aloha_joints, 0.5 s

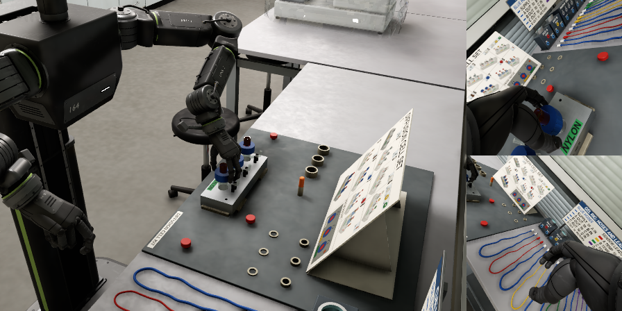R joints 120 112 -115 136 78 -63 11, 362 -370 1026, 0 0 -100, 97 26 0, 42, tips 13 12 105, 20 66 105, 5 67 105, -8 33 55, -18 33 50. L joints 82 52 -111 129 32 -60 76, 430 124 893, -2 2 -100, -94 34 3, 56, tips 13 -5 105, 20 -73 105, 5 -73 105, -8 -33 56, -18 -33 50. Torso joints 750. Base. Camera 858 -802 1602, -33 77 -54, 91 41 3
[1.430, 0.900, -1.933, 2.247, 0.559, -1.042, 1.334, 0.69, 0.013, -0.005, 0.105, 0.020, -0.073, 0.105, 0.005, -0.073, 0.105, -0.008, -0.033, 0.056, -0.018, -0.033, 0.050, 2.092, 1.955, -1.999, 2.366, 1.359, -1.107, 0.199, 0.52, 0.013, 0.012, 0.105, 0.020, 0.066, 0.105, 0.005, 0.067, 0.105, -0.008, 0.033, 0.055, -0.018, 0.033, 0.050, 0.750, 0.000, 0.000, 0.000]

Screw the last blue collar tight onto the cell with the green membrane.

[1.749, 0.447, -2.277, 2.180, 0.841, -1.400, 2.441, 0.70, 0.013, -0.005, 0.105, 0.020, -0.073, 0.105, 0.005, -0.073, 0.105, -0.008, -0.033, 0.056, -0.018, -0.033, 0.050, 2.098, 1.958, -2.004, 2.367, 1.357, -1.109, 0.198, 0.52, 0.013, 0.013, 0.105, 0.020, 0.066, 0.105, 0.005, 0.068, 0.105, -0.008, 0.033, 0.054, -0.017, 0.033, 0.050, 0.750, 0.000, 0.000, 0.000]
